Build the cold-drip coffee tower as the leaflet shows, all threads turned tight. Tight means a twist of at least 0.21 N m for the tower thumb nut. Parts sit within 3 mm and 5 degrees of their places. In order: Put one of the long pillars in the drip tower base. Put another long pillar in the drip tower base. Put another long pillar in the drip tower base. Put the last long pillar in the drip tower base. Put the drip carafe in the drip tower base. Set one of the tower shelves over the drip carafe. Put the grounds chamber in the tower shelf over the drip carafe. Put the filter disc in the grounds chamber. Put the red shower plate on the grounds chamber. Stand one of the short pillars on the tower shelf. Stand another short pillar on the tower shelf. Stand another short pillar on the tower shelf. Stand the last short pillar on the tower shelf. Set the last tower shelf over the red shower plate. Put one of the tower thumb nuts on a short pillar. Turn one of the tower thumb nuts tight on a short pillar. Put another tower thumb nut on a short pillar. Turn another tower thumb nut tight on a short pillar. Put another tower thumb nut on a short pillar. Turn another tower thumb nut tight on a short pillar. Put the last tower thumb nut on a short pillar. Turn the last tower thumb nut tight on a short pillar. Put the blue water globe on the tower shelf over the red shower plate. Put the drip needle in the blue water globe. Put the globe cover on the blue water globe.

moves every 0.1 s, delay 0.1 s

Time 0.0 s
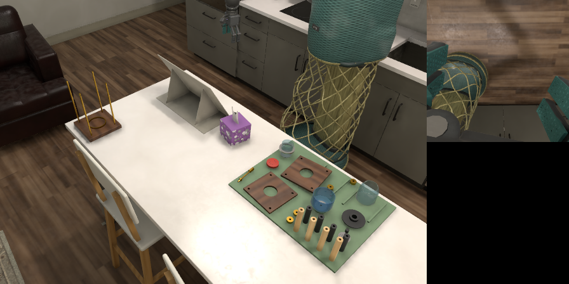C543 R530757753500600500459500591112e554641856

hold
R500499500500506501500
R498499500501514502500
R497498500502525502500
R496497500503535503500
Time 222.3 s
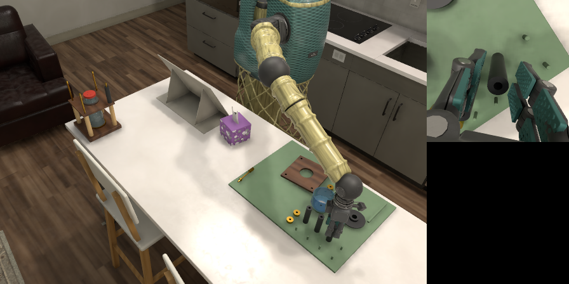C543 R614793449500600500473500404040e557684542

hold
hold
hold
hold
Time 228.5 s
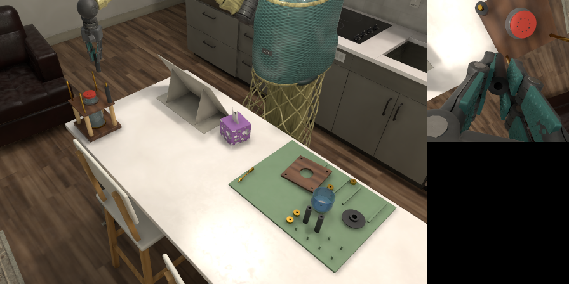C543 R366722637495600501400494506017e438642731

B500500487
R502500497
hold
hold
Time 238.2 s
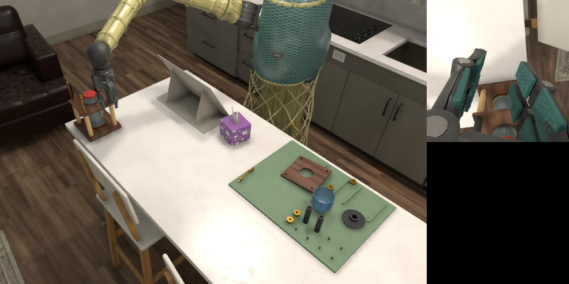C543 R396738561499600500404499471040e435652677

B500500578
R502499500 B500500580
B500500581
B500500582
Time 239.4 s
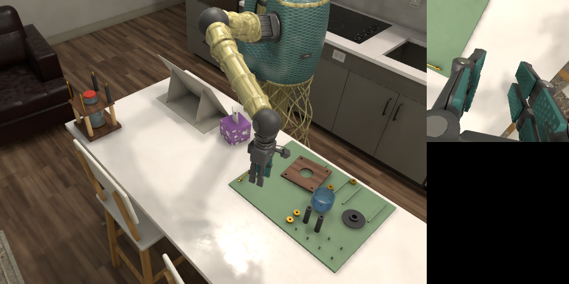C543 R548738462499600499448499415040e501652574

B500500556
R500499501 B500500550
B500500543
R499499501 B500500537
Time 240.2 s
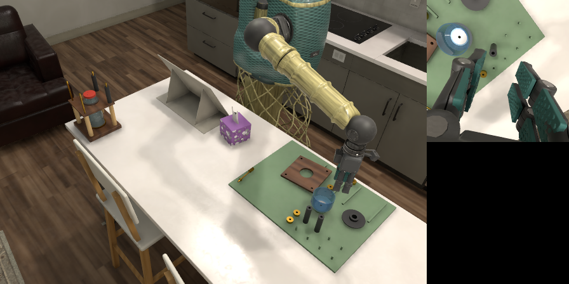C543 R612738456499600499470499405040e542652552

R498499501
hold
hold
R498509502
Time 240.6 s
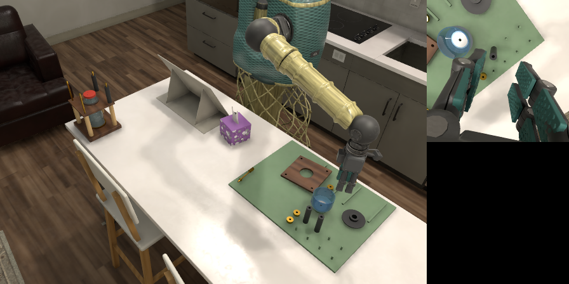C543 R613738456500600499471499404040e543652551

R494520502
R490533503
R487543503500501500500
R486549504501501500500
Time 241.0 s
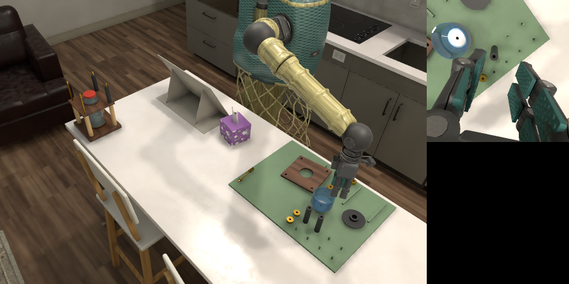C543 R610749457499600499471499404040e541655551

R486548504
R488542504
R490534504500501500500
R493525503
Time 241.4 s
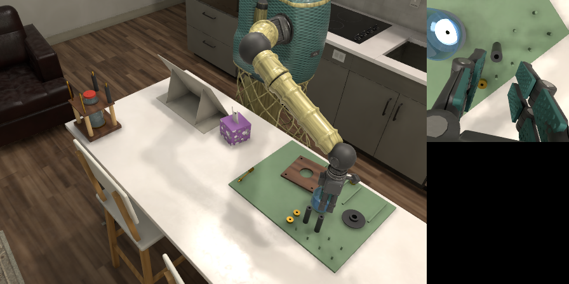C543 R604770459500600500470500405040e538663548

R495516502
R498507502
hold
hold
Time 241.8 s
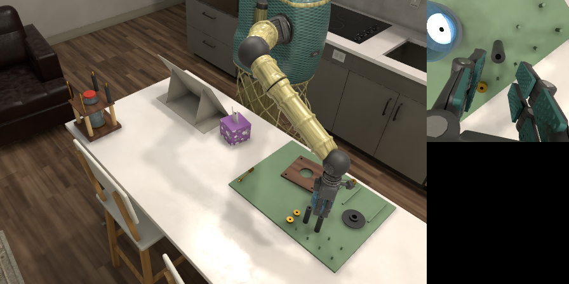C543 R602776459500600500469500405040e537667547

hold
hold
R502500500
hold
hold
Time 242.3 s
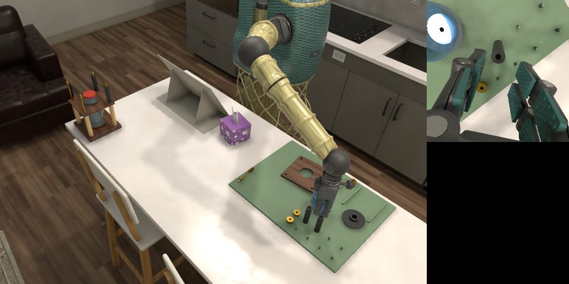C543 R602776459500600500469500405040e537667547

R501498501
hold
hold
R502506500
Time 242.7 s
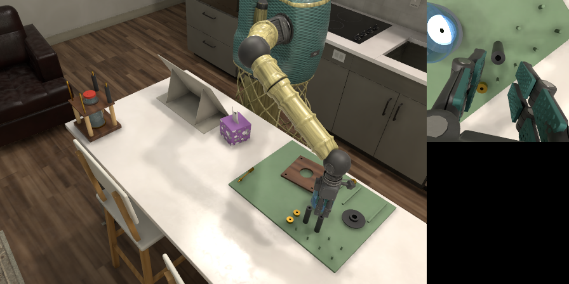C543 R602776459500600500469500405040e537666547

R504514500
R506522500
R505526500
R503525501
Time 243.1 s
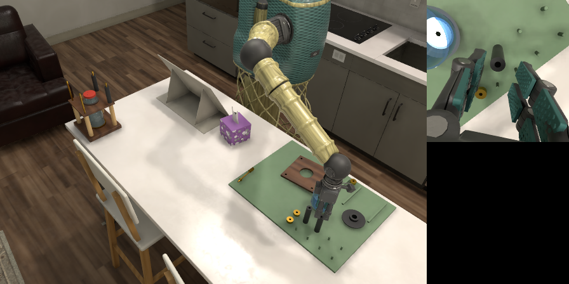C543 R604782459499600500469500405040e540669546

R501522501
R500516501
R501511501
R502504501
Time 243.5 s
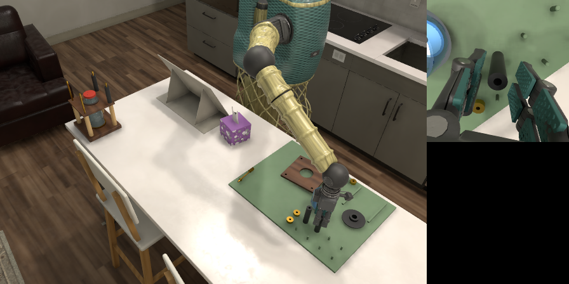C543 R604792459499600500469500405040e542674544

hold
hold
R500500501500500500460
hold
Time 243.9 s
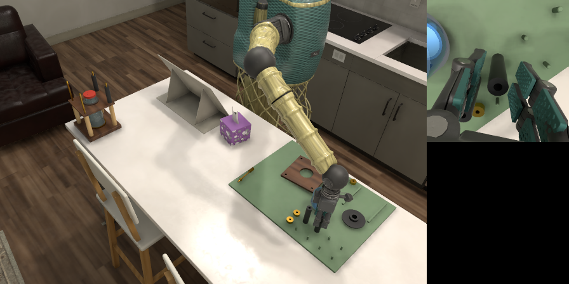C543 R605793459500600500469500405040e543675543

hold
hold
R500499501
hold
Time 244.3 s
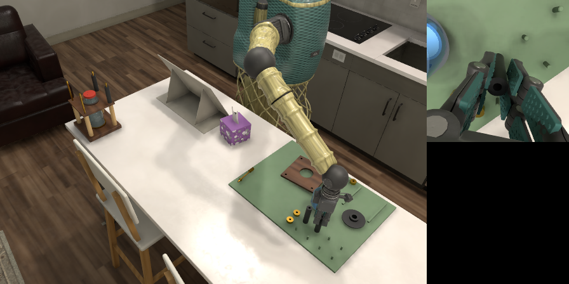C543 R605793459500600500469500405018e543675543

hold
R500486500
R500473501
R502461501
R504454501499500500500
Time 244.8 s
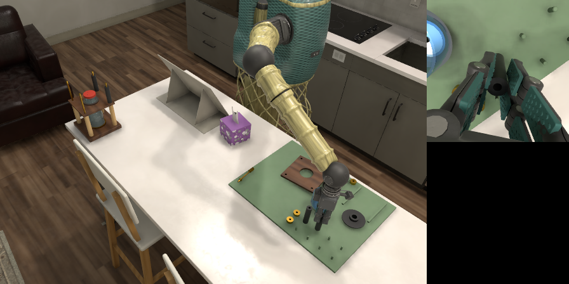C543 R604788459500600500469500405018e541672544

R508446500499501500500
R510442500
R512440500499501501500
R512439500
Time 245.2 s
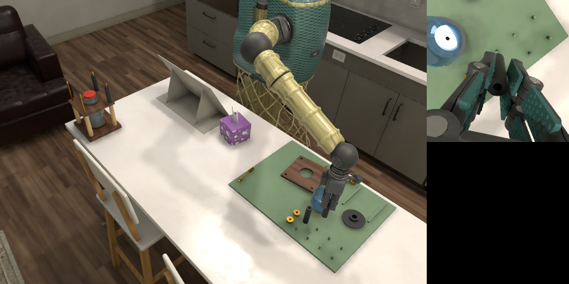C543 R607765459500600499469499405018e539662548

R513439500499501501500
R513440500499501501500
R511446500499501501500
R509453500499501501500
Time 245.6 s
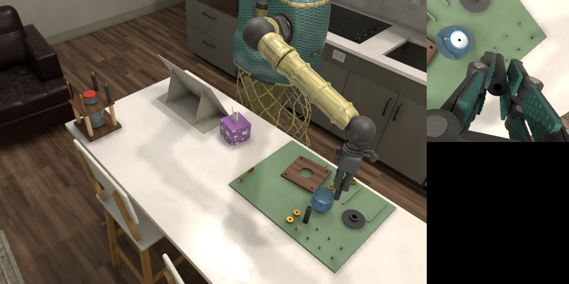C543 R612738458499600497467496406018e541650553

R507465500
R506477500
R504489500
hold
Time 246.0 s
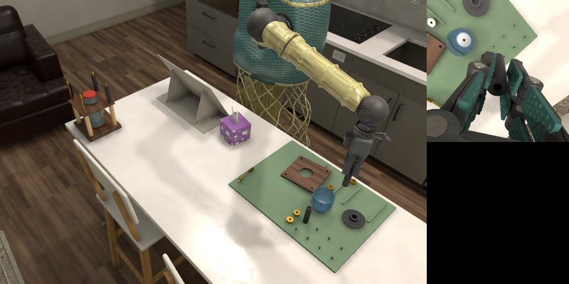C543 R615722458498600496466495406018e544645555

hold
hold
hold
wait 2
R500500501
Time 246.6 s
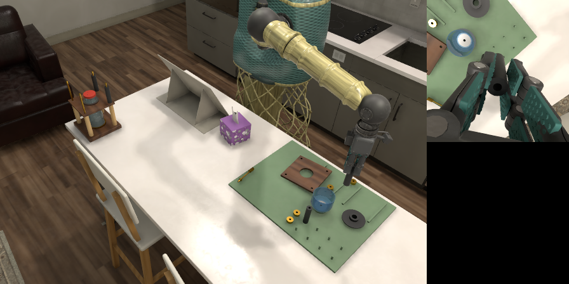C543 R616722458498600496466495406018e545644555

R498500501
R499499501
hold
hold
B496500505
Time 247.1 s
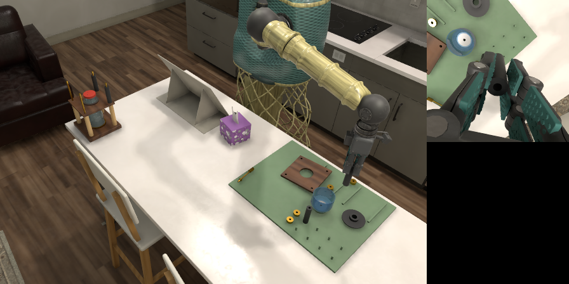C543 R615722458498600496466495406018e544644555

B485500517
B470499533
R501496505 B457498547
R503495506 B449498555
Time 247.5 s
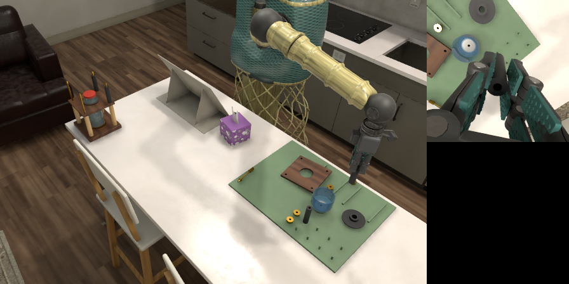C543 R624723463498600497471496404018e549645558

B447497556
R501499501499500500500 B450497554
B457498545
B470499530
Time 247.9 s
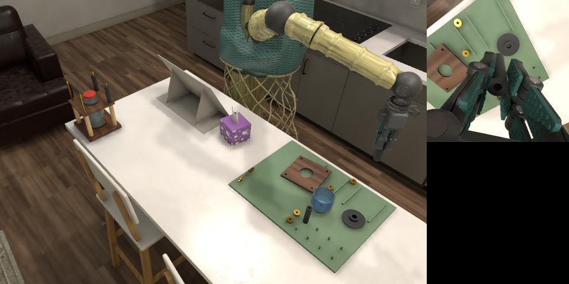C543 R654721490498600495488495401018e563644568

R498501498 B485500514
R499501498 B496500500
B500500491
R500501499 B501500483
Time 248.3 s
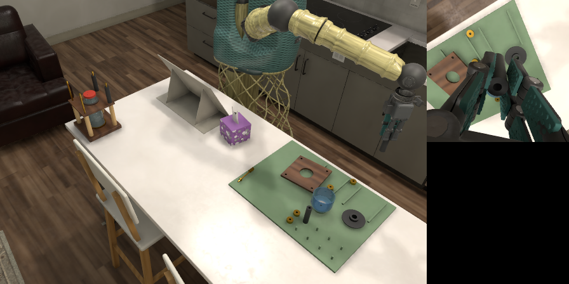C543 R659722499499600494494494400018e564644573

B501500475
R498497502 B500500467
R498499501500501500500 B500500461
B501500454
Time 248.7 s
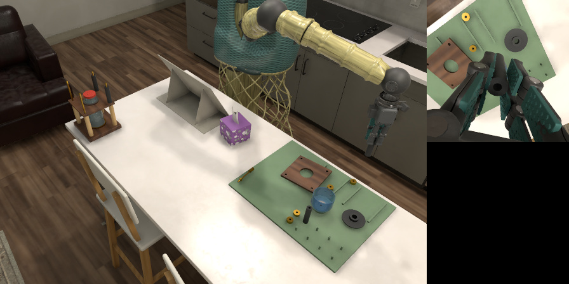C543 R641722493498600495486495401018e552644574

B501500447
B500500441
R499498502 B500500436
B500500432
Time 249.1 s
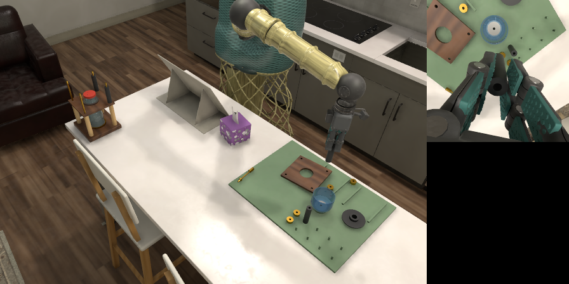C543 R601722486498600496470495405018e526644581

R499498501 B500500428
B500500424
R500499501 B500500421
B500500420
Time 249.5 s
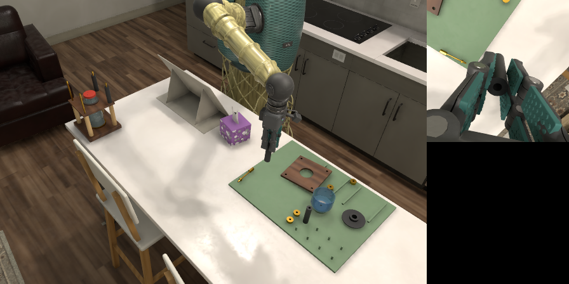C543 R544722487497600496450495414018e492644596

B500500419
B500500418
B500500419
B500500420
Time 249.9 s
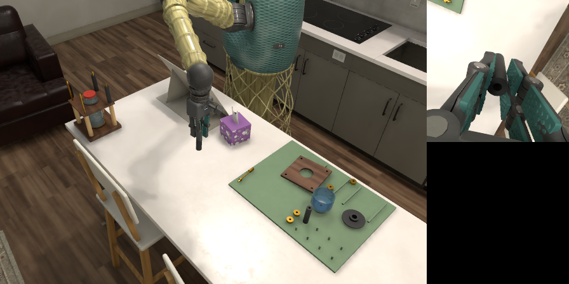C543 R482722504496600497430495429017e459644622

B500500422
B500500425
B500500428
B500500432
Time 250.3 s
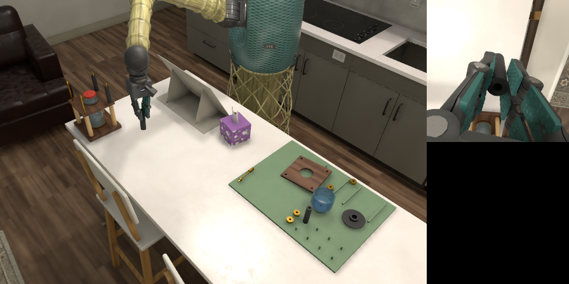C543 R428722534496600498415495448017e434644654

R502499500 B500500437
B500500442
B500499448
R502499499 B500499455
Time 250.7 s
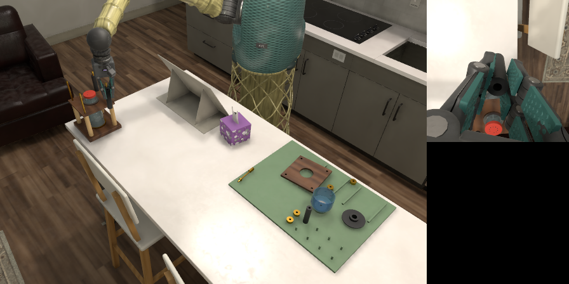C543 R391722567495600499406495466017e420644685

B500499461
R503499499 B499499468
R502499499 B500499476
R502499499 B500499484
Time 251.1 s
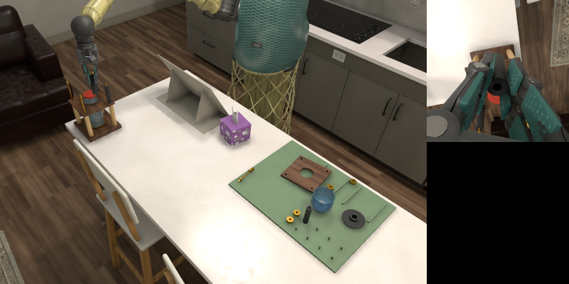C543 R371722592495600499403495478017e414644704

R502500497 B500499491
hold
hold
hold
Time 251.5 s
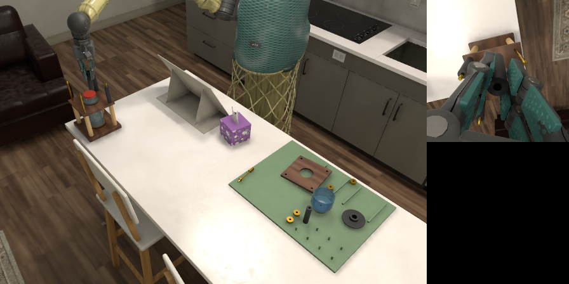C543 R367722598495600500402495481017e413644709

hold
R491500499 B500500500
R481502497
R474503495
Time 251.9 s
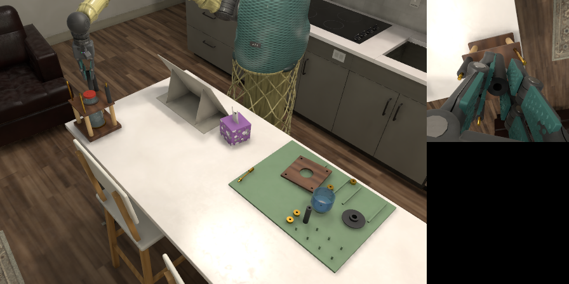C543 R365722598495600500402495481017e413645708

R471504495
R478505496499501501500
R489505498
R497502500
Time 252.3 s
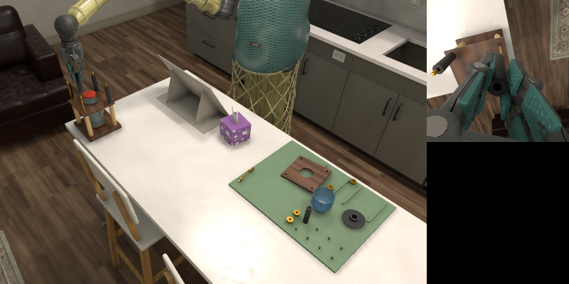C543 R354725596495600500402495481017e412651702

R500500500
hold
hold
hold
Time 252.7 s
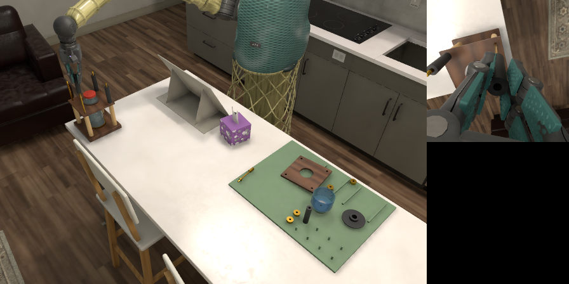C543 R353725596495600499402495482017e412652702

R502499499
hold
hold
hold
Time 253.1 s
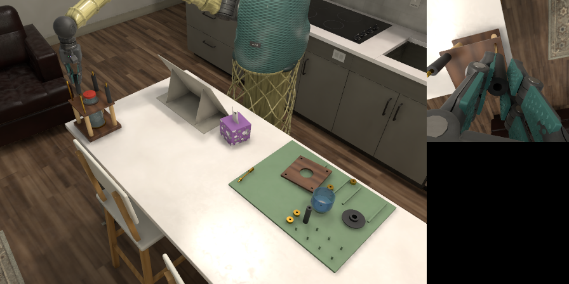C543 R353726595495600499402495482017e412652702

hold
R501502500
R501504500
R501506500
R502506500
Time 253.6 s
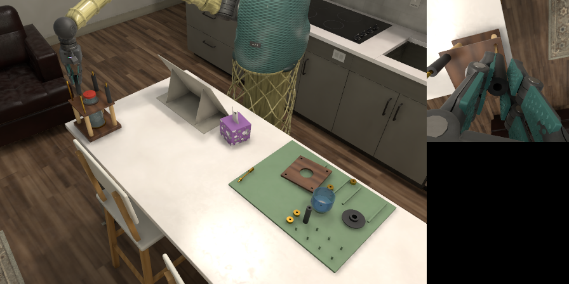C543 R353727595495600499402495482017e412652702

R502506500
R501506500500500499500
R499507500500500496500
R497507499501500494500
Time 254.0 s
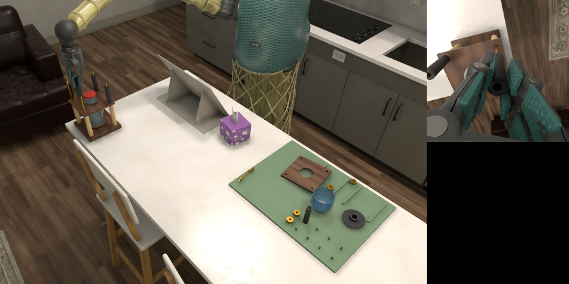C543 R353730595495600499402495482017e412653701

R498505500
R500501500
hold
hold
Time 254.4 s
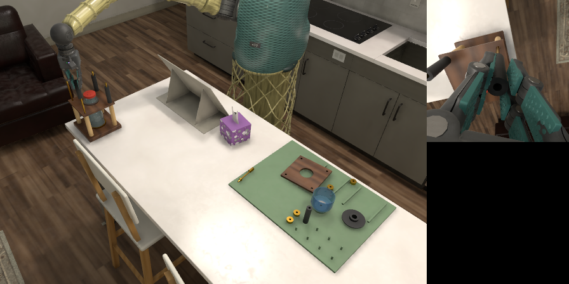C543 R352732595501600500402501482017e411657699

hold
hold
R500500499
R500499499
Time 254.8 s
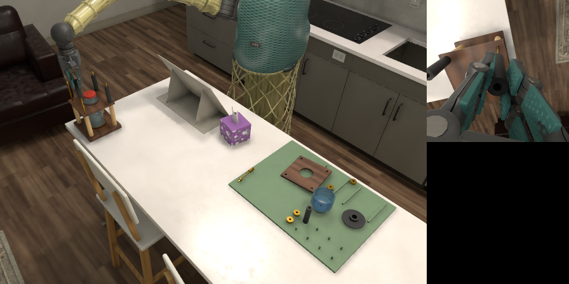C543 R352732595500600500402500482017e411657699

hold
hold
R500508500
R500519500
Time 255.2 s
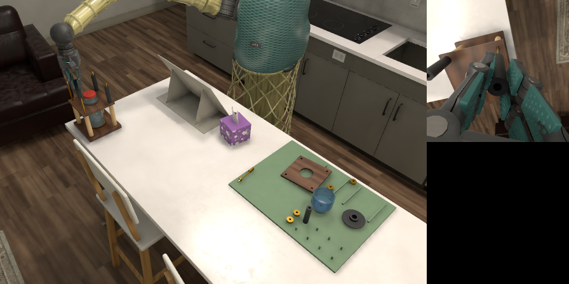C543 R352732595501600501402501482017e411657698

R500530500
R500536500
R500536500
R500530500
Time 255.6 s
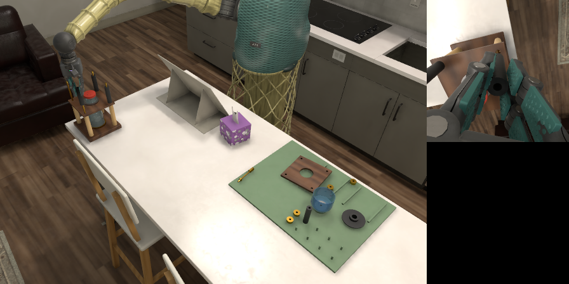C543 R352744595501600500402501482017e409662698

R500521500
R500513500
R500506500
hold
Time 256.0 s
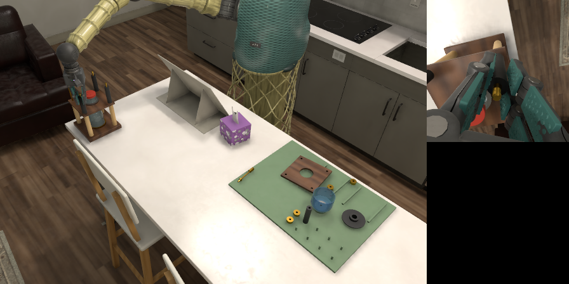C543 R352754595500600500402500482017e408666697

hold
R500500500500500500522
hold
hold
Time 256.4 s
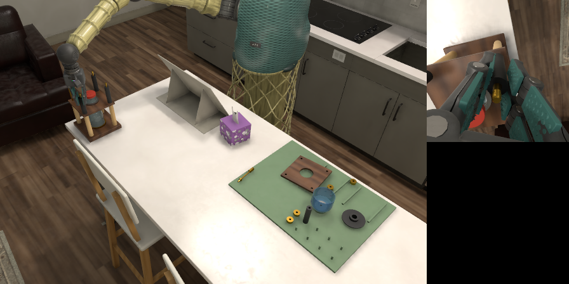C543 R352755595500600500402501482026e408666697

hold
R502493500
R502483500
R502473499
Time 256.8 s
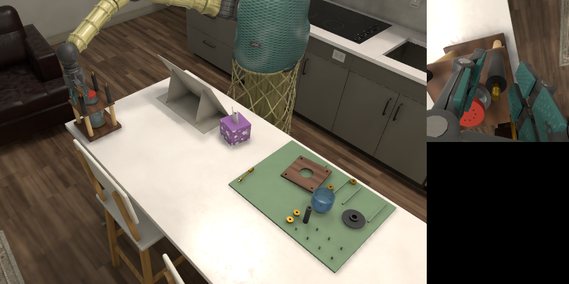C543 R351753595501600500402501482040e408666698

R502466498500499500500
R502468496500498501500
R502477496500498500500
R502487497500498500500
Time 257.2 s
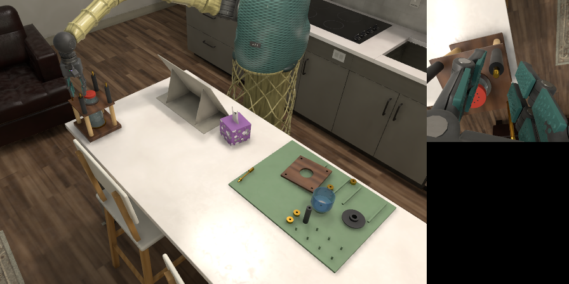C543 R352740594500600500402500480040e410661698

R501495499
hold
hold
R501499500
hold
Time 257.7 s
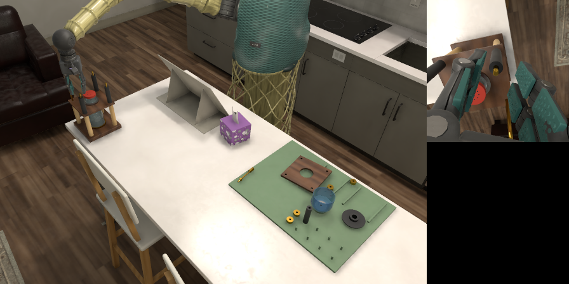C543 R352738594500600500402500478040e410660698

hold
R502499500
hold
hold
R501499501
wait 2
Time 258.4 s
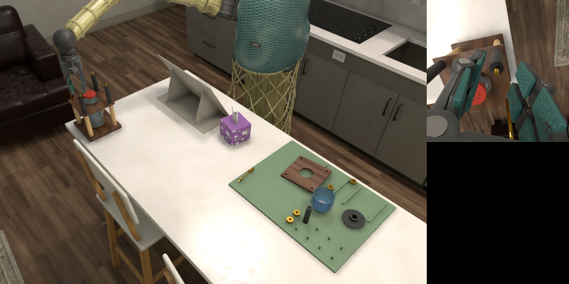C543 R352738594500600500402500478040e410660698

B500500505
B500500513
B500500522
R503499497 B500500531
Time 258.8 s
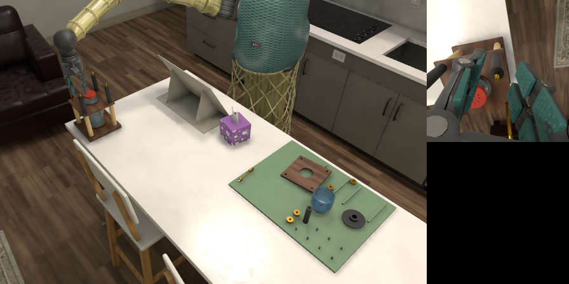C543 R355738590500600500403500477040e411660695

B500500539
R502499498 B500500547
B500500555
R502499499 B500500561
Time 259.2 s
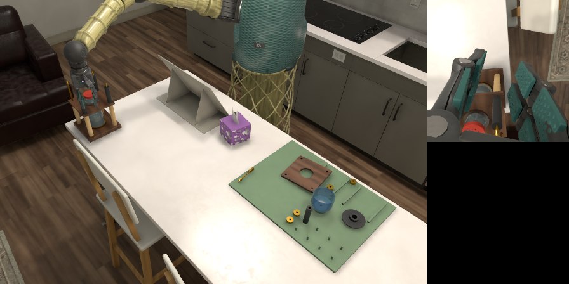C543 R374738564500600500406500466040e418660675

R503499499 B500500566
B500500571
B500500575
B500500578
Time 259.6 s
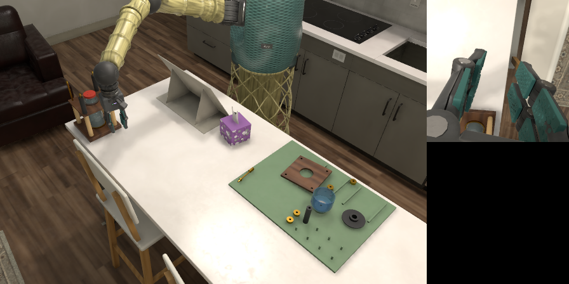C543 R414738526500600500415500447040e434660644

R502499500 B500500580
B500500580
B500500579
R501498501 B500500578
